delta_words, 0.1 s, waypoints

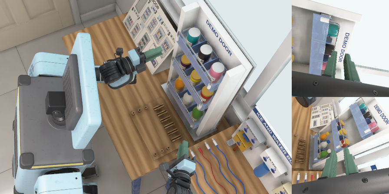R 184 1218 384, 14 28 95, 43 -88 20, 17. L 89 1108 730, 89 -4 45, -3 -100 -1, 17. Base. Camera 1712, 3 90 43, 100 -4 0

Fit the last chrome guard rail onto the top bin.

done
